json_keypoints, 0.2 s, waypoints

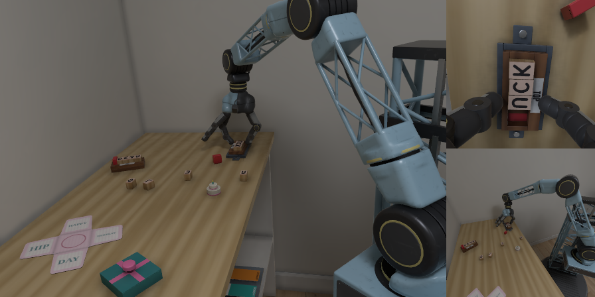R -62 -719 48, 3 -4 -100, 65 -76 5, 41, tips 0 -33 176, 30 120 161, 0 31 178, -30 120 160. Base. Camera 706 290 496, -53 -77 -35, -80 59 -9
{"arm": {"points": [-65.5, -714.7, 167.4, -81.6, -696.1, 46.1, -41.7, -742.2, 49.1], "thumb": [0.0, -33.2, 175.9], "index": [30.3, 120.5, 160.5], "middle": [0.0, 31.2, 178.3], "ring": [-30.3, 120.4, 160.4]}, "base": [0.0, 0.0, 0.000]}

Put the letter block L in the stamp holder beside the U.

{"arm": {"points": [-53.4, -713.6, 191.2, -69.3, -694.6, 69.9, -30.1, -741.2, 72.8], "thumb": [0.0, -34.8, 175.8], "index": [30.3, 124.2, 157.2], "middle": [0.0, 30.5, 178.6], "ring": [-30.3, 124.0, 158.0]}}
